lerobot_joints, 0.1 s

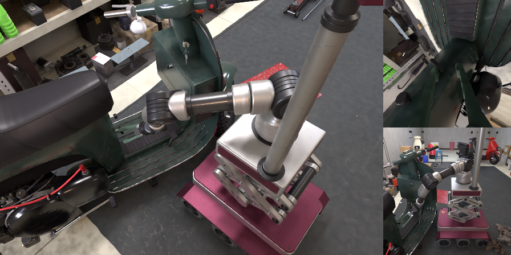R joints -44 94 -29 85 -6 -48 -18, 653 277 428, 68 36 -63, -73 25 -64, 46. Torso joints 36. Camera -135 646 1613, 39 -44 -81, -75 -66 0
{"j1.pos": -44.3, "j2.pos": 93.6, "j3.pos": -29.0, "j4.pos": 85.4, "j5.pos": -6.4, "j6.pos": -47.7, "j7.pos": -18.4, "grip.pos": 48, "t1.pos": 36.1}

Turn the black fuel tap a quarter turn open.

{"j1.pos": -45.9, "j2.pos": 96.0, "j3.pos": -29.4, "j4.pos": 84.1, "j5.pos": -2.3, "j6.pos": -47.3, "j7.pos": -20.1, "grip.pos": 47, "t1.pos": 36.3}
